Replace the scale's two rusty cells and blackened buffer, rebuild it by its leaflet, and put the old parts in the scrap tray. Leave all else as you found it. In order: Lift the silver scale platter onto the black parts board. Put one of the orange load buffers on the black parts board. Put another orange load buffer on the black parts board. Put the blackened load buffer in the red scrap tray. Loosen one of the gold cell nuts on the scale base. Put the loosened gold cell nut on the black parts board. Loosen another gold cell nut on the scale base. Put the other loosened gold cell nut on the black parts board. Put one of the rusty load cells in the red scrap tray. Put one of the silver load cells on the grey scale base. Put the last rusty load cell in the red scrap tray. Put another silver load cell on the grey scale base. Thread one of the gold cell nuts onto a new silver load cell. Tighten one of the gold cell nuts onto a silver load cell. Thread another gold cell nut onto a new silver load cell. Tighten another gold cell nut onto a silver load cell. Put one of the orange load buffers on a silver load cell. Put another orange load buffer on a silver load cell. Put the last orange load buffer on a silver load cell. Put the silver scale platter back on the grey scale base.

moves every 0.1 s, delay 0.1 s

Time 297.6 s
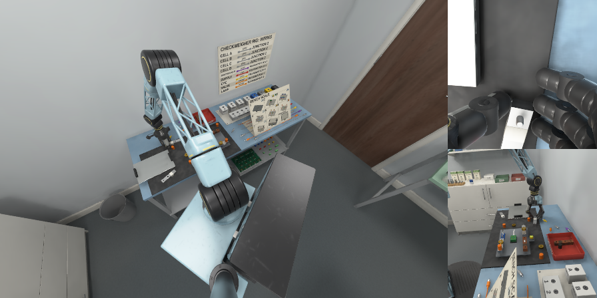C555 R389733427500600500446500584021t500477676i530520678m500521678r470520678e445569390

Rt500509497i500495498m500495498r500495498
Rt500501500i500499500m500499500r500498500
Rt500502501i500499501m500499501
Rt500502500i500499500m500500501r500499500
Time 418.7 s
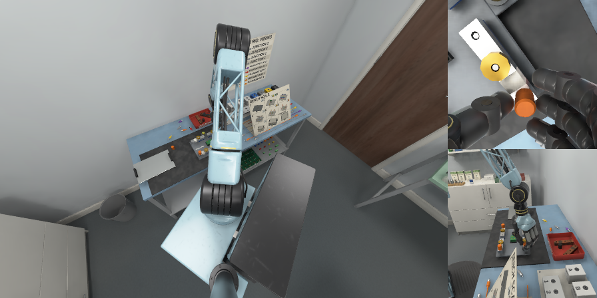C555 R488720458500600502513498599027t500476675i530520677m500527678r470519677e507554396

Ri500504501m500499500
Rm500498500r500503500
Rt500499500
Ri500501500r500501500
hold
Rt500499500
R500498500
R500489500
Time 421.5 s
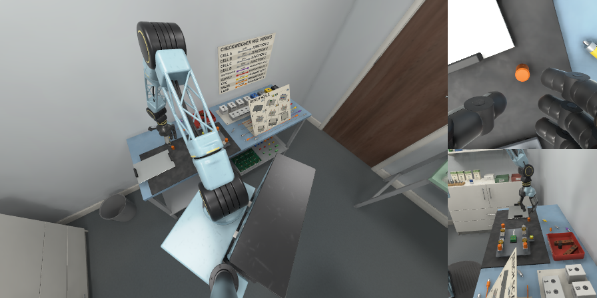C555 R403716419500600500487500599033t500471676i530527678m500527678r470527678e452551381

hold
hold
hold
hold
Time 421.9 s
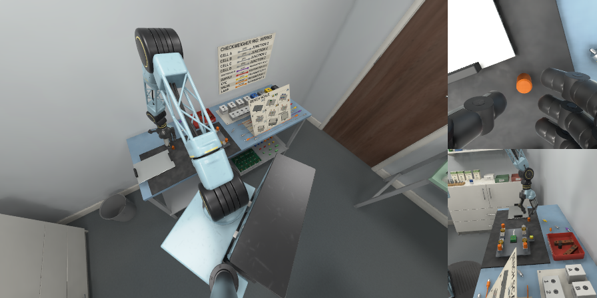C555 R402718419500600500487500599033t500471676i530527678m500527678r470526678e451552382

R500507500
R501516500
R501526500
R500530500t500501500i500498500m500498500r500499500
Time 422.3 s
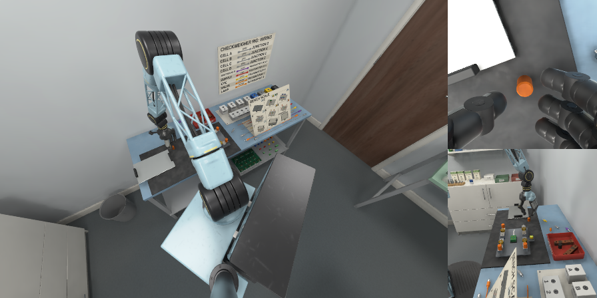C555 R402724419500600500487500599033t500471676i530527678m500527678r470527678e449555384

R501526499t500505500i500495500m500495500r500496500
R501518500t500508500i500492500m500491500r500492500
R500508500t500510500i500495500m500494500r500490500
Rt500505500i500495500m500495500r500496500
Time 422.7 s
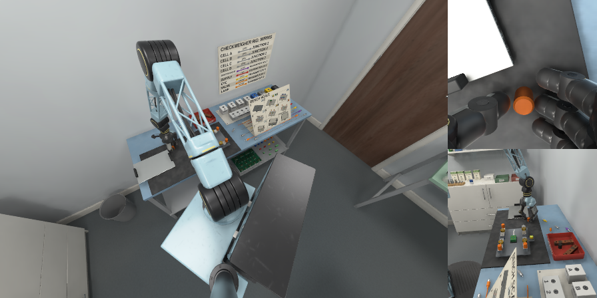C555 R402732419500600500487500599020t500478676i530521678m500521678r470520678e446561386

Rt500499500i500495500m500499500r500496500
Rt500501499i500499500m500497499r500501500
Rt500505498i500499499m500496498r500499499
Rt500508497i500499499m500495498r500499499
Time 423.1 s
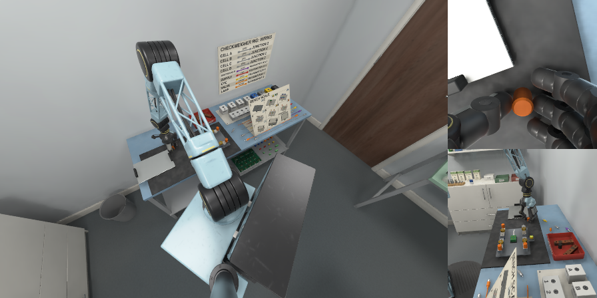C555 R402732419500600500487500599019t500478676i530518678m500520678r470517677e446561386

R500496500e504498501
R500489500500499500500t500506498m500494498r500499500e506493499
R503478501500495500500m500493498e513484496
R508466502500488500500e523476495
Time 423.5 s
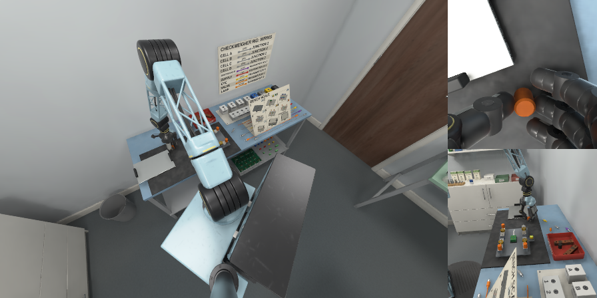C555 R403728419500600500484500599018t500481675i530517677m500521678r470516677e448558385

R518461505500478500500i500499500r500499500e536473498
R530464508500466500500m500492498e548476504
R540474510499458499500e555484510
R545485511499455499500e557492514
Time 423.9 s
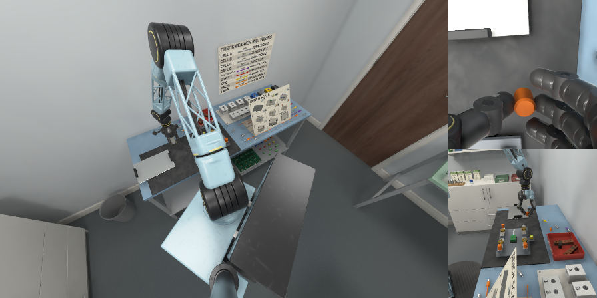C555 R413714422500600501444499583018t500481675i530516677m500521679r470515677e466548386

R547494512499454500500
R550500512500457500500
R552502513500462500500
R543505510500474500500
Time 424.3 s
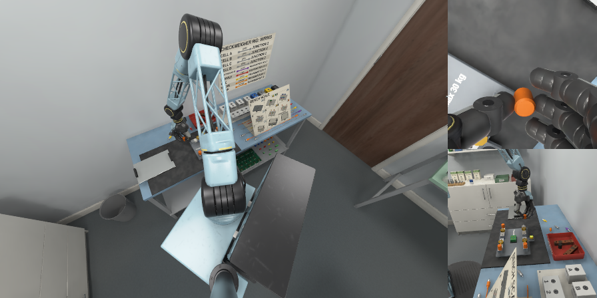C555 R433713426500600501407500537017t500481675i530516677m500521679r470515677e487548391

R530507508499487500500
R514506504
hold
hold
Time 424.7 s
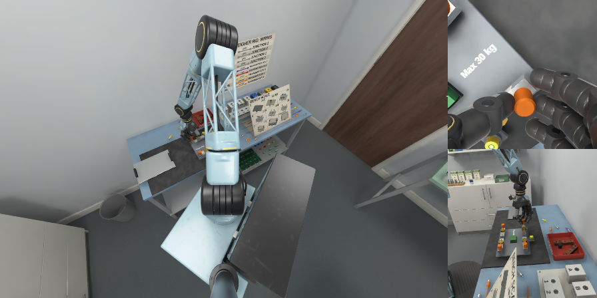C555 R441715429500600500403500525017t500481675i530516677m500521679r470515677e495550393

hold
hold
R500501500501500500500
R500503501501500502500
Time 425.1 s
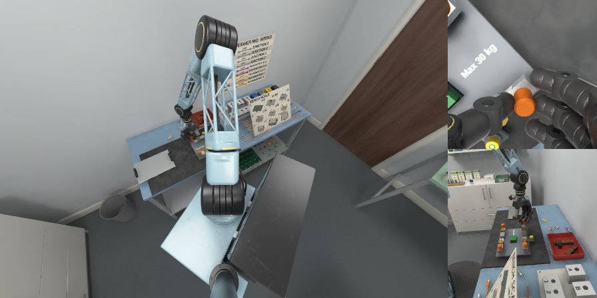C555 R441715429500600500403500526017t500481675i530516677m500521679r470515677e494550393

R500504501501500504500
R501505501
R500505500
R499505499
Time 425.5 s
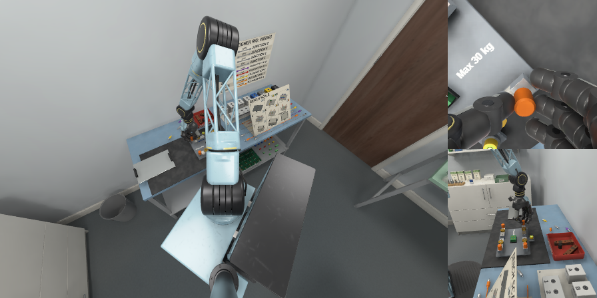C555 R441717429496600501403496526017t500481675i530516677m500521679r470515677e495551394

R500505500
R501504500
R500504500t500504499m500491497
R499504499
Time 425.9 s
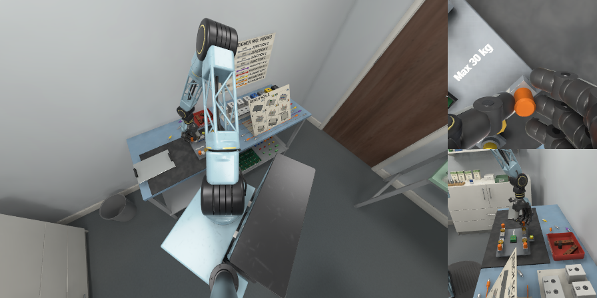C555 R441719429496600501403496526017t500481675i530516677m500521679r470515677e495552395

R500504500t500502500m500495499
R500502500t500501500m500499500
Rt500500499i500501500m500501500r500501500
Rt500500499m500501500
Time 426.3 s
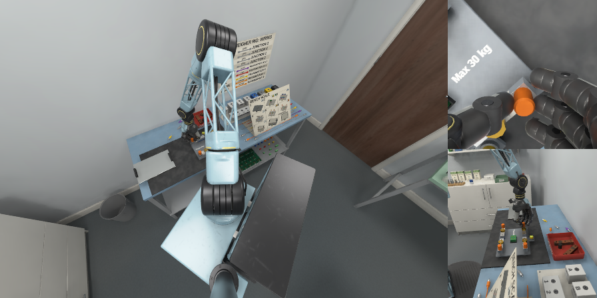C555 R441720429496600501403496526019t500480675i530516677m500522679r470515677e494552395

R500500500t500499500i500502500m500501500r500502500
Rt500498500i500502500m500501500r500502500
Rt500495500i500505500m500505499r500505500
Rm500504500
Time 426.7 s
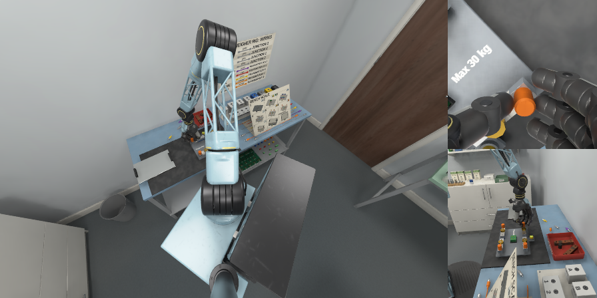C555 R441720429496600501403496526024t500478675i530519677m500524679r470518677e494553395

Ri500505500m500502499r500505500
Rt500498501i500504501m500499500r500504501
Rt500498501r500503501
Rm500499500r500502501
Ri500501500
Rr500501500
Rr500501500
R500499500m500499500r500500501
R500490500r500499500e508495497
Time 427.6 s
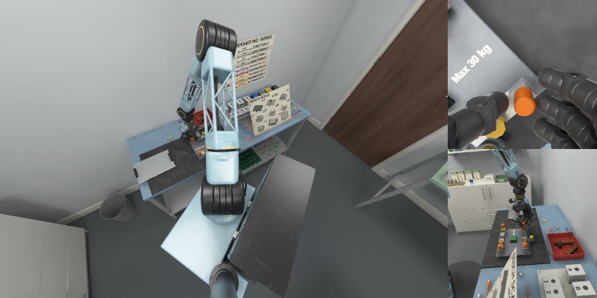C555 R441720429496600501403496526029t500473676i530525678m500525678r470524678e494552395

R499479499i500499500r500499500
R494472494500506499500m500499500
R487472488499514497500
R476478482497526495500
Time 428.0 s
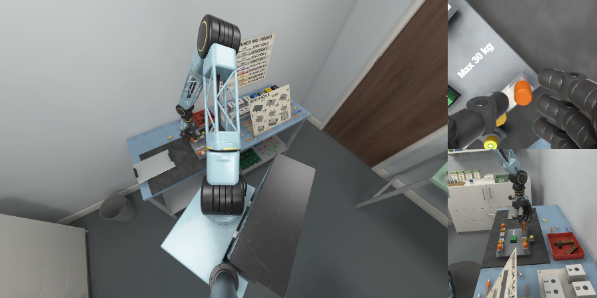C555 R439712428497600501405497531028t500473676i530524678m500524678r470524678e493546390

R472486478495537493500
R471494477494546492500e458497490
R472498478492550493500
R474500479491552494500
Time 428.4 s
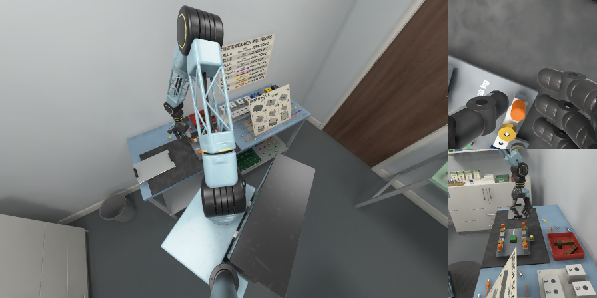C555 R429706419505600494435508575027t500473676i530524678m500524678r470524678e478543385

R476500481490553496500
R476500480489553498500
R478501480489552500500e503506506
R478503480489552503500
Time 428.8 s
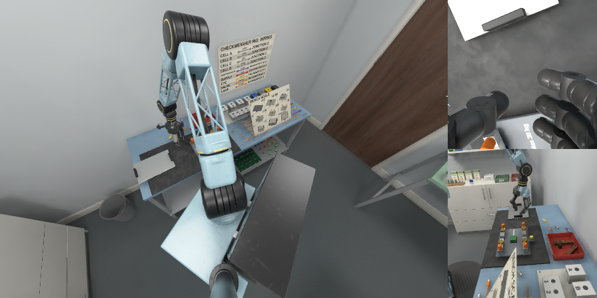C555 R419706410499597477504523597027t500473676i530524678m500524678r470524678e473545385

R477505478489553505500
R476510476491550506500
R475516475493546507500
R480522479495534506500
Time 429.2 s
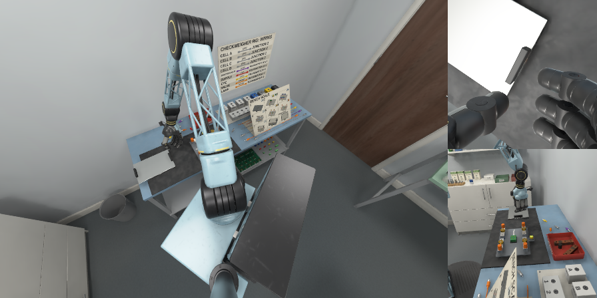C555 R408709401476593473564536568027t500473676i530524678m500524678r470524678e476547388

R489524487497520505500
R495518494499509503500
R499509498
hold
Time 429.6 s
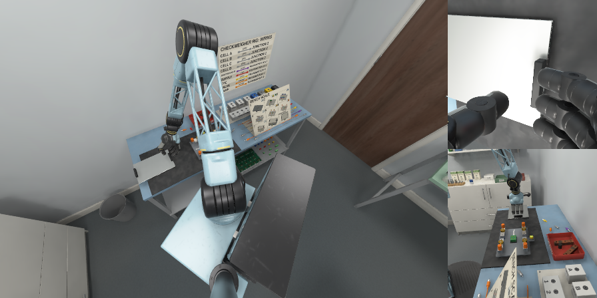C555 R404717396464591477578542547027t500473676i530524678m500524678r470524678e479553393

hold
hold
R500507501
R499515501501499500500
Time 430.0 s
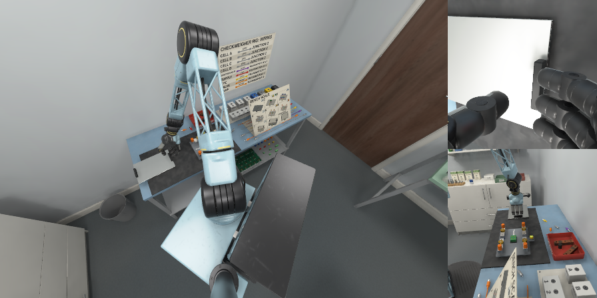C555 R404717396464591478577542547027t500473676i530524678m500524678r470524678e479553393

R499525501
R500530501t500502500i500499500m500498500r500498500
R501525500t500505500i500495500m500495500r500495500
R500517500m500495500r500495500
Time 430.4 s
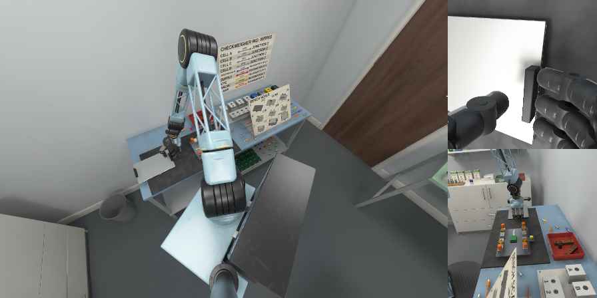C555 R403728396464591478577542548026t500474676i530523678m500523678r470523678e478562399

R500508500t500505500i500495500m500495500r500494500
R500504499t500505500i500495500m500495500r500494500
Rt500505500i500495500m500495500r500494500
R500501500t500499500i500495500m500494500r500499500
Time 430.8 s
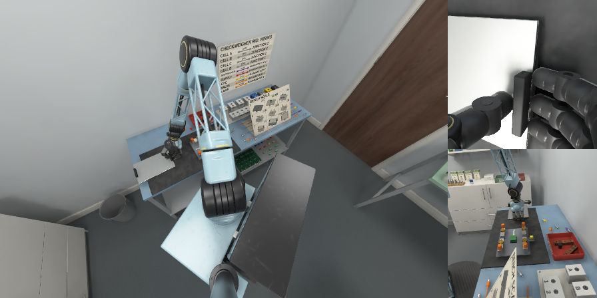C555 R403731397464591478577542548014t500480676i530517678m500517678r470516679e477564400

Rt500508497i500497499m500496498r500496498
R499502499t500523489i500490495m500489495r500488495
R499501499t500536480i500483492m500483492r500481492
Rt500538478i500481491m500480491r500479491
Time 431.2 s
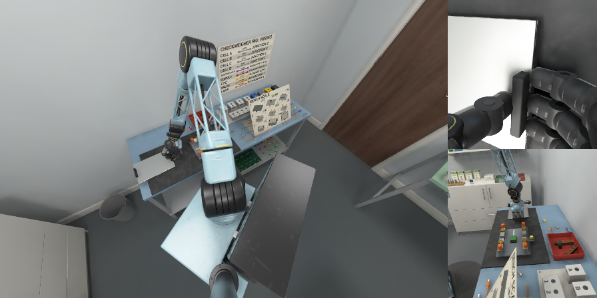C555 R403731397465591478577542548010t500482675i530515677m500515678r470514678e477564400

Ri500481492
hold
hold
R501500500498500503500
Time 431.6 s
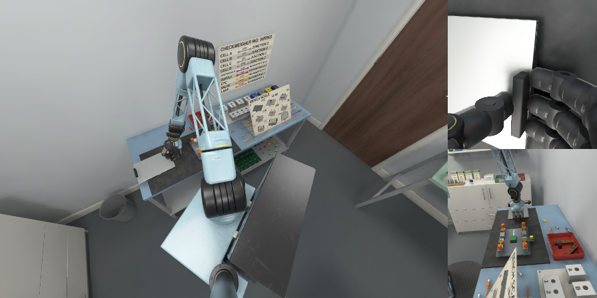C555 R403731397465591479577541549009t500482675i530515677m500514677r470514678e475564399

R501499500497500505500
R501496500496500506500
R501491500497500506500
R501482500
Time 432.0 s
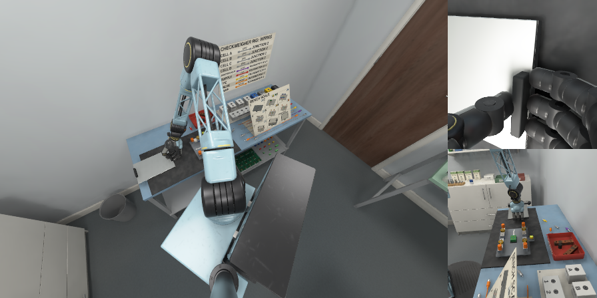C555 R404730396461589476575546547009t500482675i530515677m500515677r470514678e482566402

R504473502498500503500
R512462508e528477490
R523457514e536472487
R536462521
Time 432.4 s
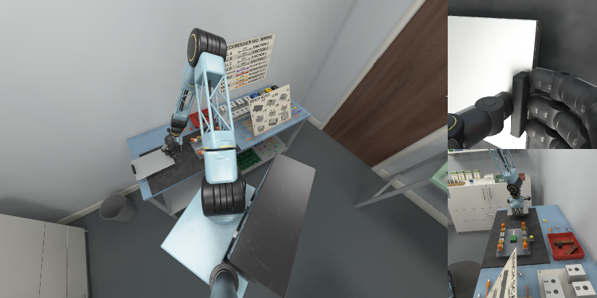C555 R408717399461589476575546547009t500482675i530515677m500514677r470514678e489555396

R541471523
R545481526
R547487528
R548492528
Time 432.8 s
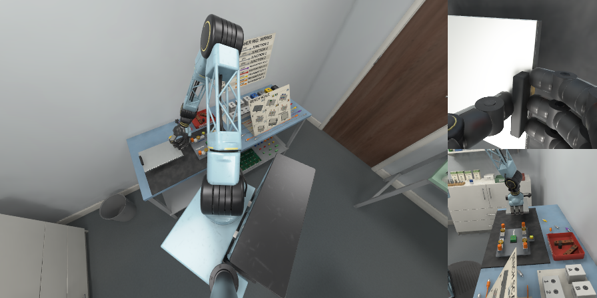C555 R426709410461589476575546547009t500482675i530515677m500514677r470514678e503549392

R548495528
R548496528499501502500
R549498528e537508501
R549498528e536510501
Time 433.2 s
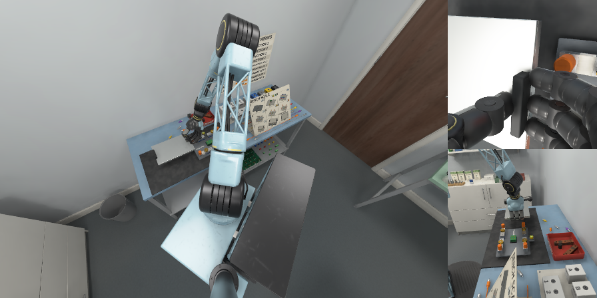C555 R445707421460589476575546547009t500482675i530515677m500514677r470514678e515549392

R549499528e532512502
R548498528e530511501
R547499527e530512502
R548499528e529513502
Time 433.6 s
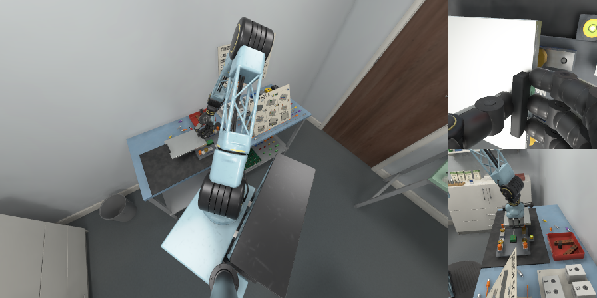C555 R465707433460589476575546547009t500482675i530515677m500514677r470514678e525552391

R549499528e527514502
R548498528e526515502
R546498526e525516503
R539499522e521514503
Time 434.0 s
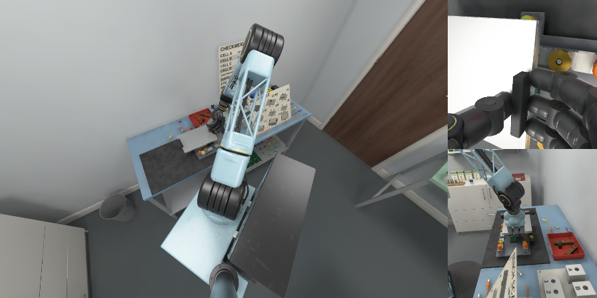C555 R484707444460589476575547547009t500482675i530515677m500514677r470514678e534556392

R529499517e516512502
R516498508e510509502
Re506506501
hold
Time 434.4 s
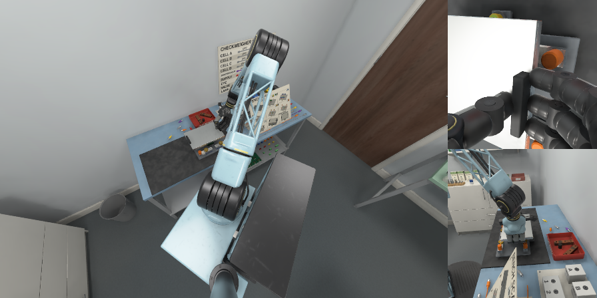C555 R492707448460589476575547547009t500482675i530515677m500514677r470514678e537558392

R499498500498501502500
hold
R500498500498500503500
hold
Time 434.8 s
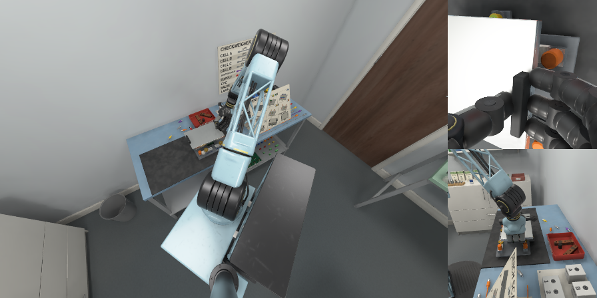C555 R492707448460588475575547546010t500482675i530515677m500514677r470514678e537558392

hold
R506500498
R513502495500500501500
R519504493501499500500
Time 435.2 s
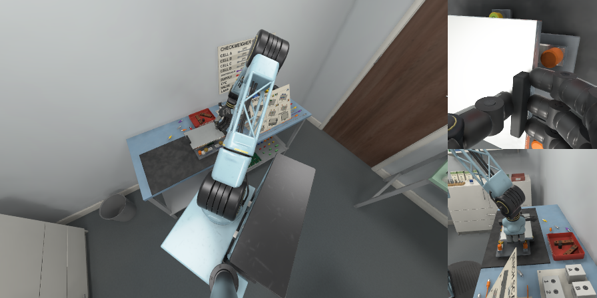C555 R494708448460588476575547546009t500482675i530515677m500514677r470514678e539558392

R520505492501499499500
R514507494
R507508497
R501507499e503506503
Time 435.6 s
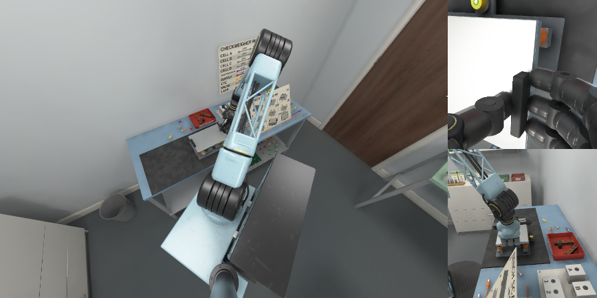C555 R500711446463590477576544548009t500482675i530515677m500514677r470514678e540558391

R500506500499500501500e503506503
R500505500e504506502
R500507499500500500500t500529484i500485494m500485494r500485493e505507502
R500505500t500511496i500495498m500495498r500495498
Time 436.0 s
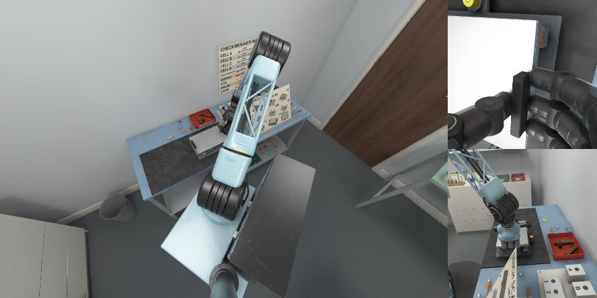C555 R500715446464591478577542548009t500482675i530515677m500514677r470514677e539560392

Rt500499500i500501500m500501500r500501500
hold
Rt500499500i500501500
Ri500501500m500501500r500501500
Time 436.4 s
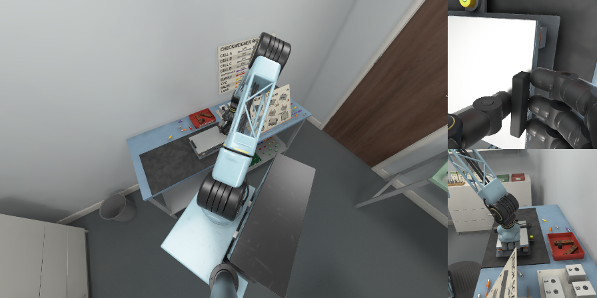C555 R500715446464590478577543548014t500479676i530516677m500516678r470516678e540561393

Rt500498499i500503500m500503500r500503500
Rt500494499i500507500m500508500r500509500
Rt500493499i500507500m500508500r500509500
Rt500496500m500505500r500505500
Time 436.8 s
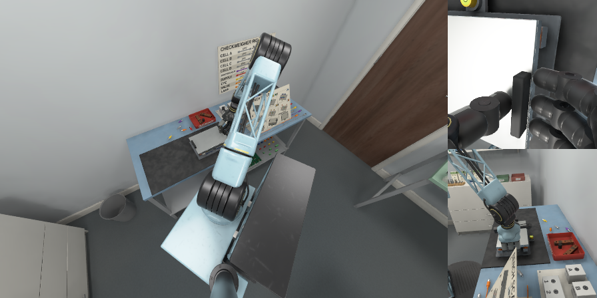C555 R500715446463590477576543548025t500475675i530522677m500522678r470523678e541561393

Rt500499501i500502501
hold
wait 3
R500489499t500496500i500504500m500504501r500504501
R500476499t500493500i500507500m500507501r500507501
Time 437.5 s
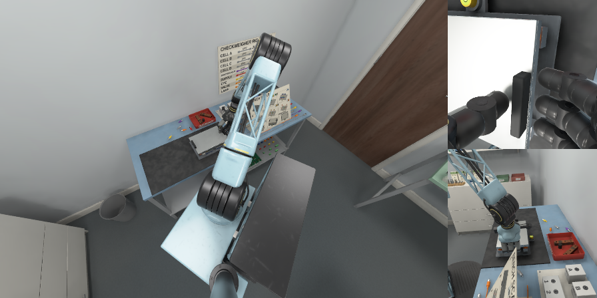C555 R500714445463590477576543548029t500473676i530525678m500525678r470525678e541560392

R500459500502500497500t500490500i500510500m500510500r500510500
R500449500504500493500t500489500i500511500m500511500r500511500e482456474
R501440501507500488500t500489500i500510500m500510500r500510500e483448464
R504438502509500485500t500493500e487450459
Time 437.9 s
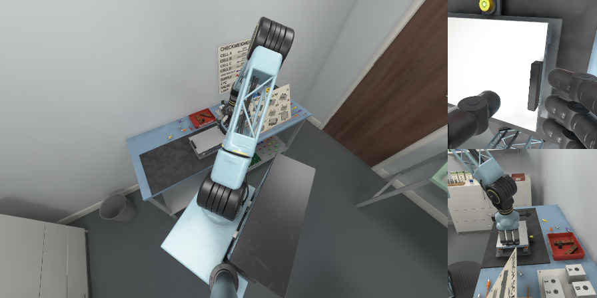C555 R500695446471594483580533550053t500461676i530537678m500537678r470537678e535544382

R510450506508500486500e488462467
R513467509506500490500e489477480
R517486512503500494500
R519495512
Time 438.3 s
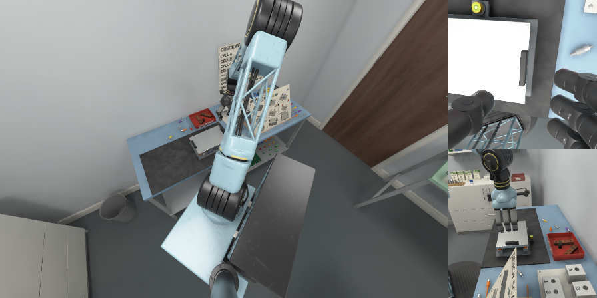C555 R506680449486599492584516552059t500458676i530540678m500540678r470540678e531533372

R514500507500500498500
hold
R499500501
hold
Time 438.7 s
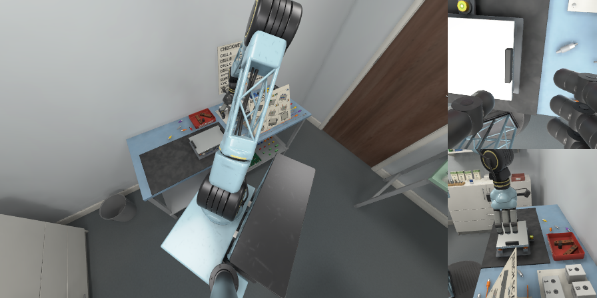C555 R509680451487599492584515552059t500458676i530540678m500540678r470540678e532533373

hold
hold
hold
hold
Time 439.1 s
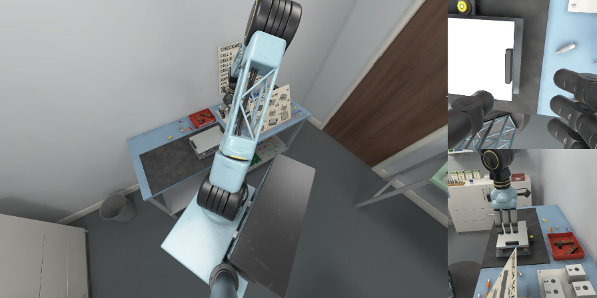C555 R509680451488599492584515552059t500458676i530540678m500540678r470540678e532533373

hold
hold
hold
hold
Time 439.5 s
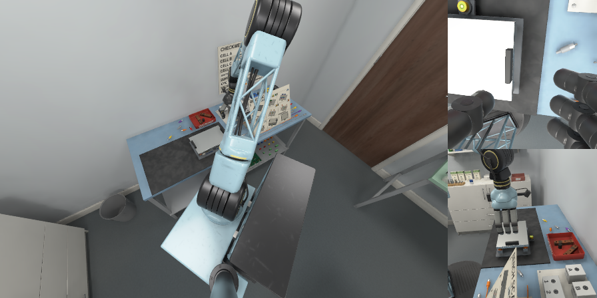C555 R509680451488599492584515552059t500458676i530540678m500540678r470540678e531533373

hold
hold
hold
hold
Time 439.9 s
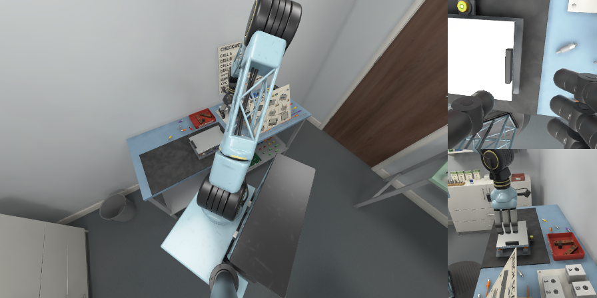C555 R509680451488599492584515552059t500458676i530540678m500540678r470540678e531533373

done
